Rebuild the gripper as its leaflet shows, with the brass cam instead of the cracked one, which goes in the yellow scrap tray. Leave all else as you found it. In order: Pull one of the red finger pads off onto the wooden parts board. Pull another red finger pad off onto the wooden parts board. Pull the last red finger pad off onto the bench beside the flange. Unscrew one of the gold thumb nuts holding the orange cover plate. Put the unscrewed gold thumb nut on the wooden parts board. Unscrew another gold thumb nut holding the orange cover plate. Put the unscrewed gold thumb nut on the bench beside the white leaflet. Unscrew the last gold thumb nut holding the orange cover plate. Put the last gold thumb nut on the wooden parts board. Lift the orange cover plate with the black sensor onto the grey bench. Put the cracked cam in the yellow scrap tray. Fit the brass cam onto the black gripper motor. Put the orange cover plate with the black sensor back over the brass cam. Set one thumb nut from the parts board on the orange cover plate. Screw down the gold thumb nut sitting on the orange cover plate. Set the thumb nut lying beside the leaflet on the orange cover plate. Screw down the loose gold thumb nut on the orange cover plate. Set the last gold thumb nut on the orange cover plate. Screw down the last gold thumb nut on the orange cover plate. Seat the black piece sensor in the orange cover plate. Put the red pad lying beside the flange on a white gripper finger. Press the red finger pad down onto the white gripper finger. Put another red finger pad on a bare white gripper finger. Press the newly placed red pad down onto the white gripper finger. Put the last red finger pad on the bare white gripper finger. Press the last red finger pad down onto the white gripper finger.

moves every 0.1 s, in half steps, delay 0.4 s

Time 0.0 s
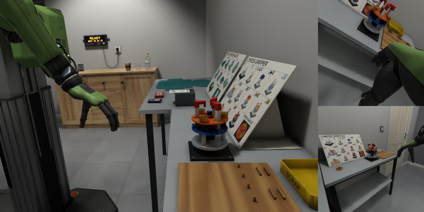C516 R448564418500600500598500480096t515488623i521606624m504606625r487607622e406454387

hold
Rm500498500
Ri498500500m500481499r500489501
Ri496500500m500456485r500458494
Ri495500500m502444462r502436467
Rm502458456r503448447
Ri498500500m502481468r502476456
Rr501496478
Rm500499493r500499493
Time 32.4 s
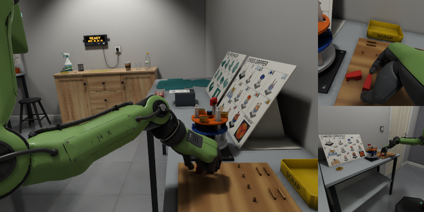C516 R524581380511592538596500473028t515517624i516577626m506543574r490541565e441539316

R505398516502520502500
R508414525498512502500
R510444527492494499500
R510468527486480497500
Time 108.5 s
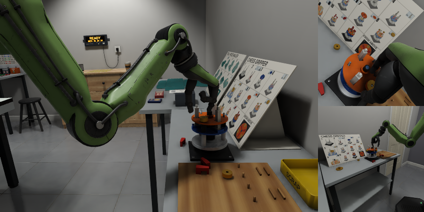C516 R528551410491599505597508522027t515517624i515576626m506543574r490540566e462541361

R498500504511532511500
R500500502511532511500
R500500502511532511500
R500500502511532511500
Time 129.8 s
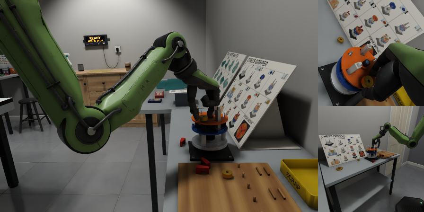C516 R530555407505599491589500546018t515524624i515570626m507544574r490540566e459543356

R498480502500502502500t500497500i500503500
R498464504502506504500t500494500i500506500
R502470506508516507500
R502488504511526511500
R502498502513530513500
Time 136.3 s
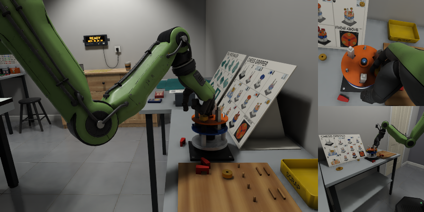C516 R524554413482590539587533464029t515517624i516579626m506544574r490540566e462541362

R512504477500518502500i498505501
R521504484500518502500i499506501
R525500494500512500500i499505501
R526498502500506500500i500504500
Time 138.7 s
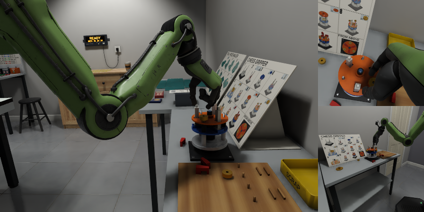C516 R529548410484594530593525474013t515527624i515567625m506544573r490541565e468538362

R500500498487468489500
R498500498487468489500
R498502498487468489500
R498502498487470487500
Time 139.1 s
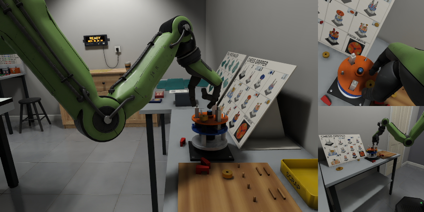C516 R529548409486598516599514498018t515523624i515570625m506544574r490540566e466539361

R498500498487470487500
R498500498487470487500
R500502498487470489500
R500506498487474489500
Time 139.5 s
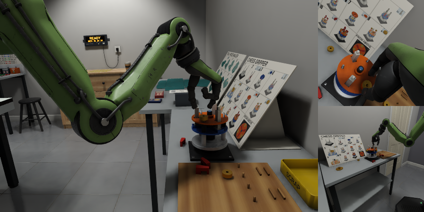C516 R530548408492600504598507520018t515523624i515570625m506544574r490540566e465540360

R498508498489478491500
R498516500494486494500
R498522500498494498500
R500524500
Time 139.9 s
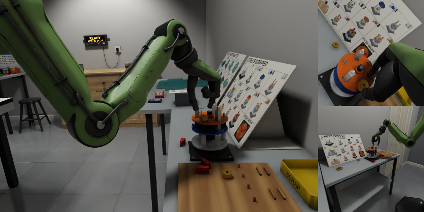C516 R530548407500600494592502538018t515523624i515570625m506544574r490540566e463541359

R500522500
R500520500
R500514500500498500500
hold
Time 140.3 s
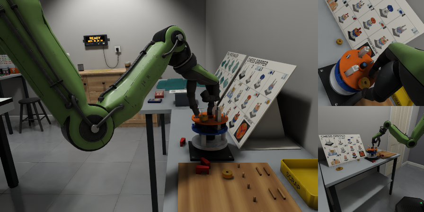C516 R530552407505599490589500546018t515523624i515570625m506544574r490540566e460542357

R500502500
hold
hold
Rt500504500i500498500
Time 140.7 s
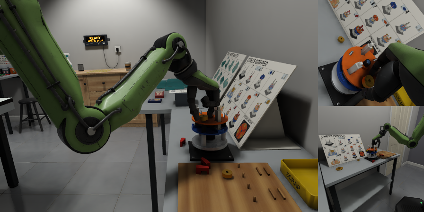C516 R530556407505599490588500547018t515523624i515570625m506544574r490540566e459543357

Ri500497500
Rt500504500
Rt500504500i500497500
Ri500497500
Rt500503500
Rt500501500i500499500
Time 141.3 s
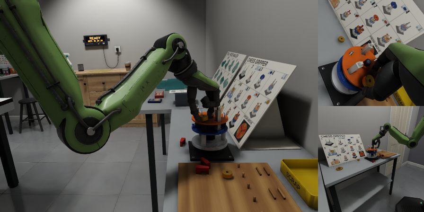C516 R530556407505599490588500547014t515526624i516568625m506544574r490540566e459543356

Rt500505499i500495499m500500499r500500499
Rt501510497i501491497m500500497r500500497
Ri501490497
Rt500511497i501489497m500500497r500500497
Ri501490498m500500497r500500497
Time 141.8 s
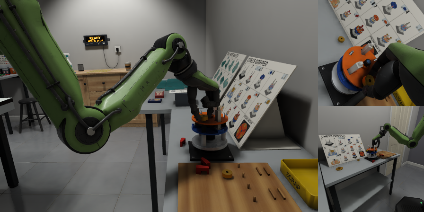C516 R530556407505599490588500547012t515528624i516567625m506544574r490540566e459543356

Rm500500497
R500494500m500500497r500500497
R500490500m500500497r500501497
R500486500500502500500
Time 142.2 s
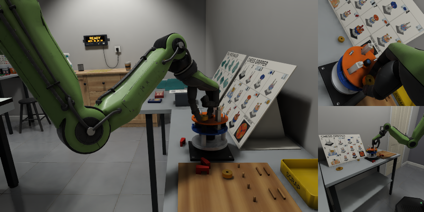C516 R530556407505599490588500547010t515530624i515565625m507544571r490541562e459543356

R500486500m500500497r500501497
R500482502
R498482502
R498486500m500501498r500501499
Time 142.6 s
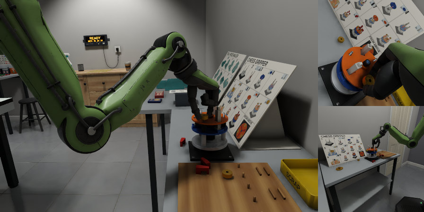C516 R530554407505599490588500547010t515530624i515565625m507544567r490541559e460542357

hold
hold
hold
R489500483500504500500
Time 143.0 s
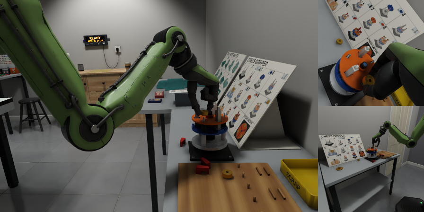C516 R530551407505599490589500546010t515530624i515565625m507544564r490542556e461542358

R475504466500508500500
R462522447500512500500
R455542438500512500500
R455558438500512500500
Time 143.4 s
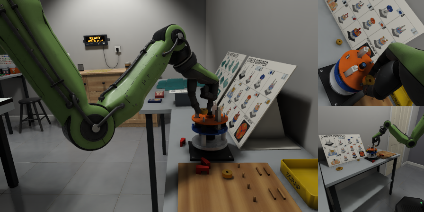C516 R530551407505599490589500546010t515530624i515565625m507545563r490543556e461542358

R460568443502512500500
R469578456500504500500
R476584468498496500500
R485576483498492500500
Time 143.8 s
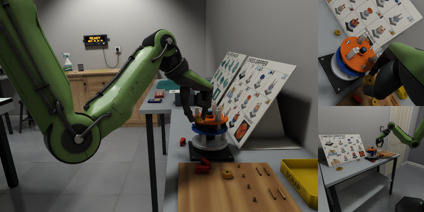C516 R523555397504599490592500539010t515530624i515565625m507545563r490543556e454544346

R492564493500492500500
R498548500
R500532500500496500500
R500520500
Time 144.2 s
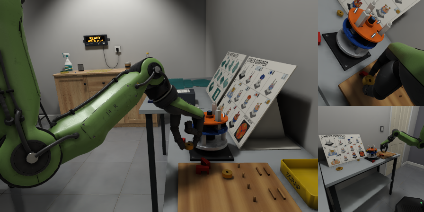C516 R516571387503599490593500537010t515530624i515565625m507545563r490543556e443544332

R500512500
hold
hold
hold
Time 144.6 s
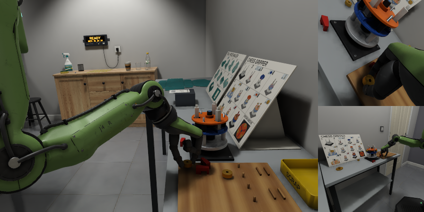C516 R515582386504599490591501540010t515530624i515565625m507545563r490543556e438545330

Rt500505499i501495499
Rt501500500i500499500
Rt500498500i500502500
Rt500497500i500503500
Rt500497500i500503500
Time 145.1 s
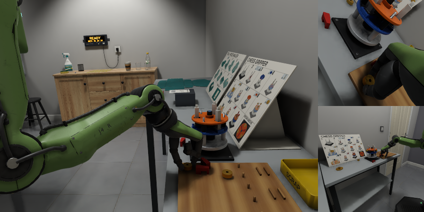C516 R515583386504599490591500541010t515530624i515565625m507545563r490543556e438545330

Rt500498500
Rt500498500m500499505r500499504
Rt500498500i500501500m500499506r500499505
R500494500m500500506r500499506
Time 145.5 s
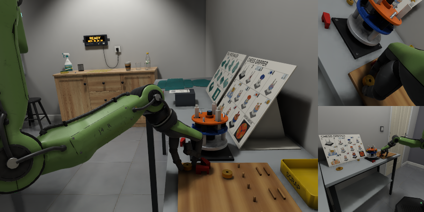C516 R515583386504599490591500541013t515527624i515567625m507545563r490543556e438545330

R500482500500502500500m500500506r500499506
R500470500500504500500t500499500m499500505r500499505
R500460500500504500500m500499504
R500446502500506500500m500500502
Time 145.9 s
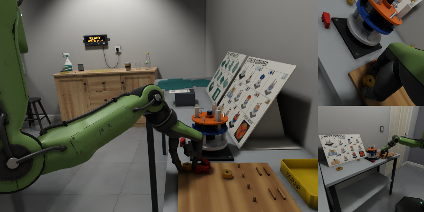C516 R515583386504599490591501541017t515525624i515570625m507544568r490542560e438545330

R502426504500510500500
R509412513502512500500
R518412525502510502500
R531420542504506502500
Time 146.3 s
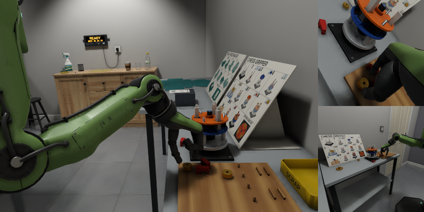C516 R515576386504599490592500538018t515524624i515570625m506543573r490541565e439544330

R542434557504500502500
R549448568506496502500
R553460572506494502500
R553464572508494503500
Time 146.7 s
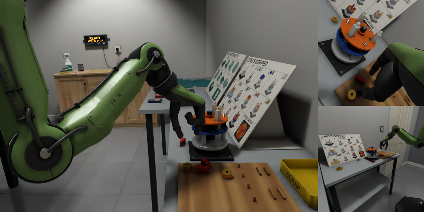C516 R517559390503600492595500532018t515524624i515570625m507543574r490541565e448544335

R551468570508494503500
R542480559506496500500
R529502540504496500500
R514512521
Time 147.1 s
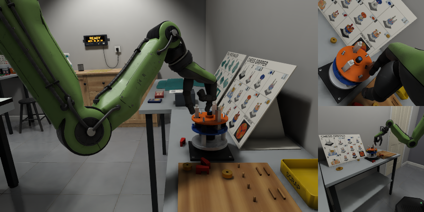C516 R529547406501600497594501535018t515524624i515570625m507543574r490541565e463541358

R505508508
R500500502502500498500
hold
hold
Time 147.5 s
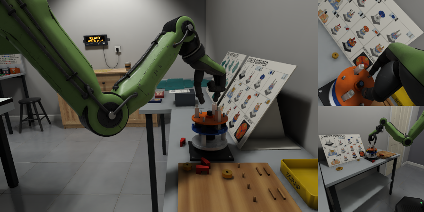C516 R536546415499600499593501537018t515524624i515570625m507543574r490541565e468538366

R500512500t500501500i500498500
R500522498t500505500i501494499m500500499r500500499
R500526498t500501500i500498500m500500501r500500501
R500526500500498500500t500504499i500495499m499500500r500500499
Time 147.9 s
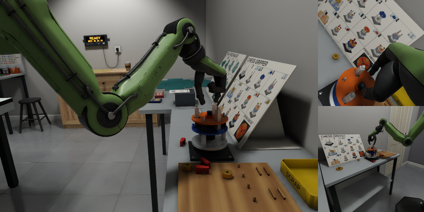C516 R536546416500600500593500537018t515524624i515570625m507543574r490541565e467538366

R500524502t500500501i499500500m500500501r500500501
R500522500t500503500i500497500
R500518500t500506499i501494499m500500498r500500498
R500514500t500499500i500501500m500500501r500500501
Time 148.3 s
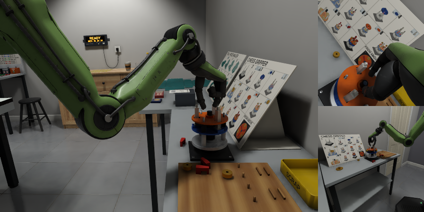C516 R536551416500600500593500537014t515526624i515567625m507543574r490541566e466539365

R500506500t500498500m500500501r500500501
hold
hold
hold
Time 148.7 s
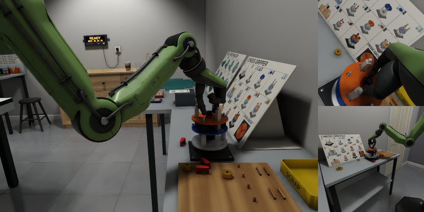C516 R536555416500600500592500538007t515531623i516562624m506543573r490541565e464540364

Rt500503500i500497500
Rt500504500
Ri500497500
Rt500503500i500496500
Rt500503500
Ri500496500
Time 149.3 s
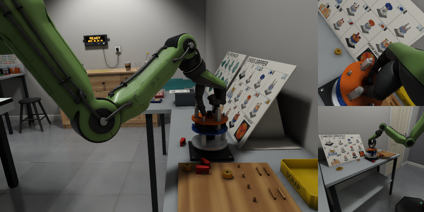C516 R536556416500600500592500538011t515528624i515565625m507543575r490541566e464540364

Rt499503500i500498500
Rt500499500i500499500
Rt500506498i501493498m500500498r500500499
Rt501512496i502487495m500500497r500500497
Rt502516495i503484494m500500497
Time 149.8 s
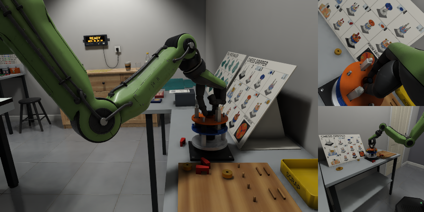C516 R536555416500600500592500538005t515532624i515561625m507543575r490541566e464540364

Rm500500497r500500497
Rt502516495m500500497r500500497
Rm500500497
Rm500500497r500500497
Rm500500497r500500497
R498492500
R498486500m500500497r500501497
R500482502
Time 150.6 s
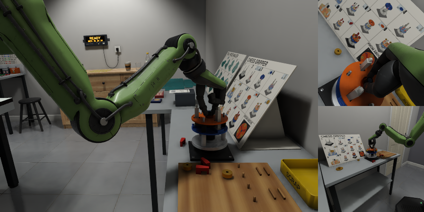C516 R536556416500600500592500538002t516534624i516559625m507544569r490541561e464540363

R500484502
R500482500m500501498r500501499
R500482500
R500478500500500500500
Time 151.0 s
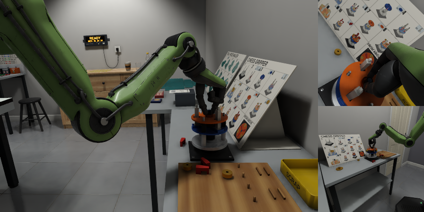C516 R536554416500600500593500538002t516534624i516559625m507544566r490541558e464540364

R498474500
R500472500500502500500
R500472500
R500472500
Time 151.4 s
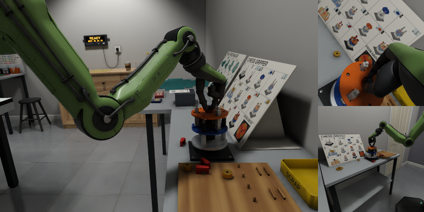C516 R536551416500600500593500538003t516534624i516559625m507545564r490542556e465539365

R500474500
R500484500
R498494500
hold
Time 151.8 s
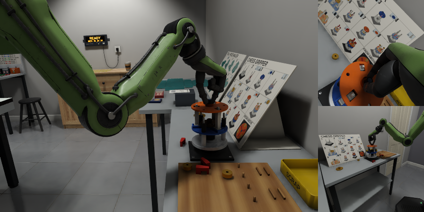C516 R536545416500600500593500537003t516534624i516559625m507545563r490542556e468538366

hold
R496486524500492500500
R494478550500482500500
R490484575500474500500
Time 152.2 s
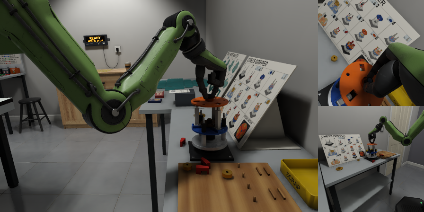C516 R536542416500600500593500537003t516534624i516559625m507545563r490542556e469537367

R487500589500468500500
R487510593500466500500
R487518589498466498500
R488536579498470498500
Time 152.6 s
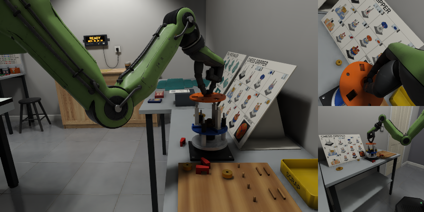C516 R535539422500600500589500545003t516534624i516559625m507545563r490542556e470535371

R489558565500478498500
R493580542502488500500
R494596520
R498604506
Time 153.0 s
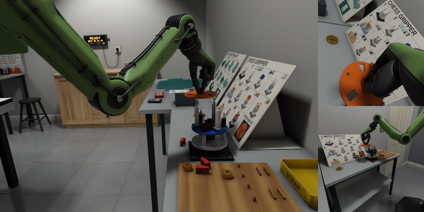C516 R533542441500600499576500565003t516534624i516559625m507545563r490542556e468532385

R498604500502502500500
R500596498
R500580498500502498500
R500558498
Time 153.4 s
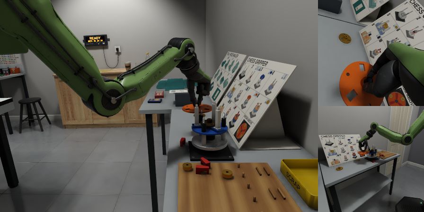C516 R532560449500600499570501571003t516534624i516559625m507545563r490542556e463533388

R500538498
R500522498502502500500
R500512498
R500506500
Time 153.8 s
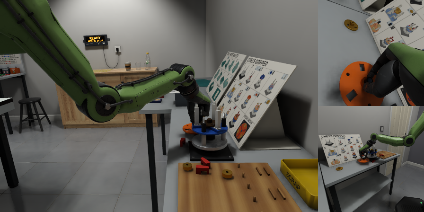C516 R532580449501600499571500570003t516534624i516559625m507545563r490542556e460536385

Rt503516494i502486495r500501499
hold
hold
Rt501508498i501493498
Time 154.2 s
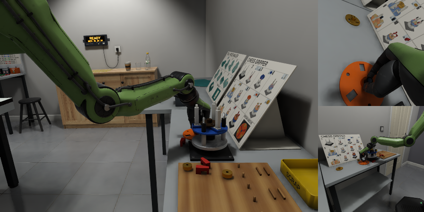C516 R532583449501600499572500569003t516534624i516559625m507545563r490542556e460536384

Rt499500500i500499500r500499501
Rt500498500i500501500
Rt500497500i500502500
Rt500496500i500503500
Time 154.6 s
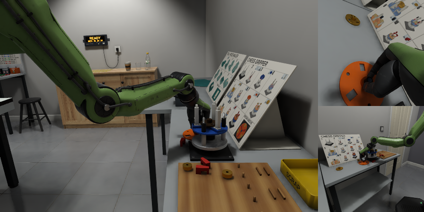C516 R532583449501600500572500569004t516534624i516560625m507545563r490543555e460536384

Rt500494500i500506500m500500502r500499502
Ri499505500m500499505r500499505
Rt499496500i499504500m500500506r500498506
Rm499500506r500499506
Rm499500506r500499505
R500494500m500499504
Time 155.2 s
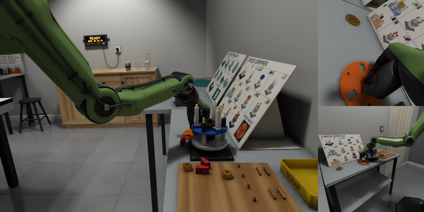C516 R532584449501600500572500569010t516529624i516564625m507545564r490542557e460536384

R500482500m500500503
R500468500r500500501
R500460500500498500500m500500501
R500444498
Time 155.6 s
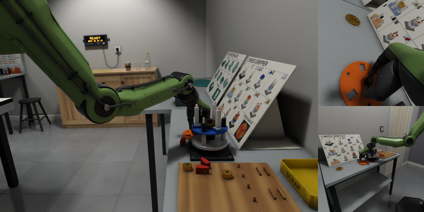C516 R532583449501600500572500569015t515525624i515568625m506544572r490540565e460536384

R500424496
R503410488500502500500
R504408472498506500500
R506416450500514502500
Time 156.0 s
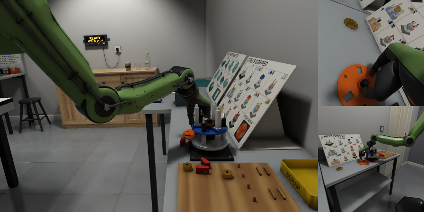C516 R532577449501600499571500570015t515525624i515568625m506544574r490540566e460536385

R507430432502524502500
R510442421502530502500
R513450413500532502500
R513460413500532502500
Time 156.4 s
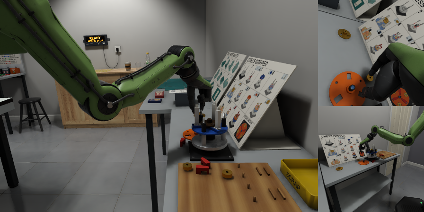C516 R533560446501600499573500569015t515525624i515568625m506543574r490540566e462535385

R512472417500532502500
R509492433498526502500
R505516458498514500500
R503526482
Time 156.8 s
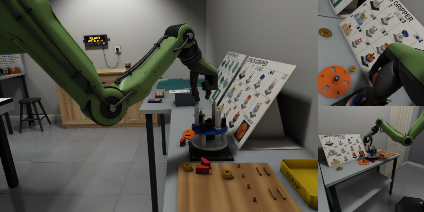C516 R534547430500600501585499553015t515525624i515568625m506543574r490540566e466536377

hold
R500504500
hold
hold
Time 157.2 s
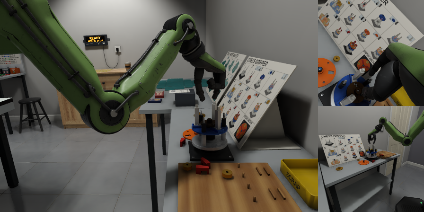C516 R536545416500600501593500537015t515525624i515568625m506543574r490540566e468537367

R500512498498498500500i500499500
R500526498498496500500t500505499i500494499m500500499r500500499
R500532500t500502500i500497500m500500501r500501500
R500532500500498500500t500503500i500496499m499500500r500500499
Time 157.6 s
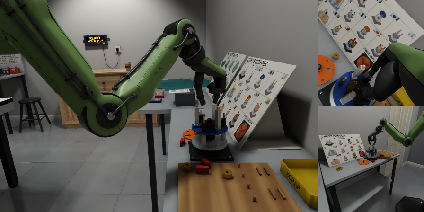C516 R536547416500600500593500537015t515525624i515568625m506543574r490540566e467538366

R500532500t501508499i501492498m500500498r500500498
R500532500500498500500t500499500i500499500m500501500r500499500
R500530500t500505499i500495499m500500499r500500499
R500528500t499496501i499505501m500500502r500500502
